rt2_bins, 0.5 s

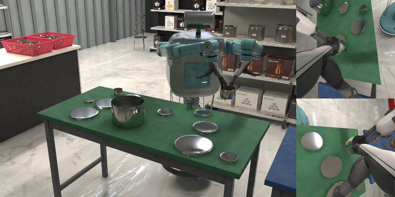R 633 -77 235, 16 -49 -86, 8 87 -48, 96, tips 15 -37 106, 21 130 107, 4 131 108. L 633 142 235, 15 49 -86, -8 87 48, 96, tips 15 37 106, 21 -130 107, 4 -131 108. Base. Camera 2235 -609 803, -93 11 -36, 12 99 -1

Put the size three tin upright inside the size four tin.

0 128 128 128 128 128 128 0 128 128 128 128 128 128 128 128 128 128 128 128 128 128 128 0 128 128 128 128 128 128 128 128 128 144 94 86
